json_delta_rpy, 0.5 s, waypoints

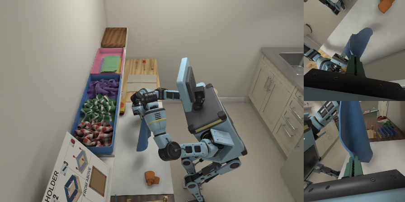R 499 -40 234, -26 89 -37, 96 27 -2, 3. L 487 86 400, 8 -33 -94, 82 56 -13, 3. Base. Camera 520 1128 1348, -5 -78 -62, -100 5 2

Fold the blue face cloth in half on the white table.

{"right": {"position": {"x": -1.7, "y": -8.3, "z": 13.4}, "rotation": {"roll": -5.8, "pitch": -0.1, "yaw": -10.3}, "grip": 0.04}, "left": {"position": {"x": 4.0, "y": 8.3, "z": -9.2}, "rotation": {"roll": 2.3, "pitch": -4.9, "yaw": -0.1}, "grip": 0.04}, "base": {"forward": 0.0, "left": -0.2, "turn_left": 0.0}}
